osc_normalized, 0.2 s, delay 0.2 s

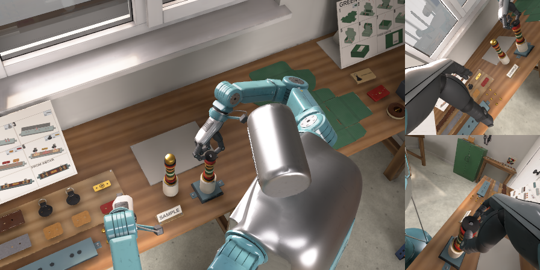R 351 -113 217, -32 17 -93, 47 89 0, 20, tips 17 22 107, 17 70 108, 7 44 66. L 382 271 355, 0 0 -100, -71 70 0, 96, tips 15 12 123, 21 -106 124, 4 -106 125. Base. Camera -52 675 1558, 29 -51 -81, -84 -54 4

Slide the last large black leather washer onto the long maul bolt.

[0.001, 0.000, -0.006, 0.000, 0.000, 0.000, 0.65, 0.000, 0.000, 0.000, 0.000, 0.000, 0.000, 0.000, 0.000, 0.000, 0.000, 0.000, 0.000, 0.000, 0.000, 0.000, -1.00, 0.000, 0.000, 0.000, 0.000, 0.000, 0.000, 0.000, 0.000, 0.000, 0.000, 0.000, 0.000]
